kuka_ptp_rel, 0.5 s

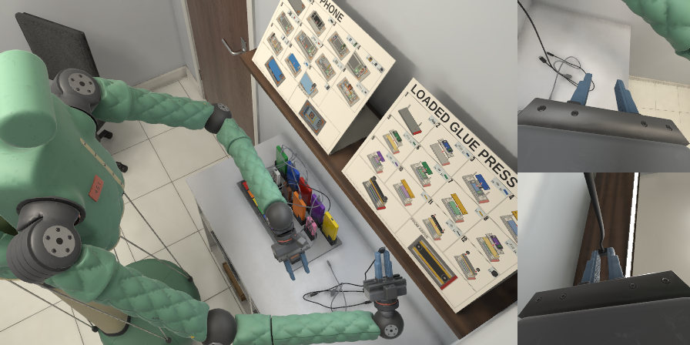R joints 40 14 -6 57 147 -91 103, 936 -251 432, -5 74 67, -99 -12 6, 15. L joints 49 20 -71 102 50 -54 3, 716 -205 230, 25 -66 -71, -94 -35 0, 42. Torso joints 916. Base. Camera 577 -699 1625, 3 54 -84, 100 -9 -3

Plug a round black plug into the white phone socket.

R: PTP_REL {A1 -5.79, A2 2.77, A3 5.29, A4 21.34, A5 -5.17, A6 0.63, A7 16.18}
R: GRIP(0.0)
L: PTP_REL {A1 0.06, A2 -0.13, A3 -0.02, A4 -0.24, A5 0.11, A6 0.00, A7 -0.09}
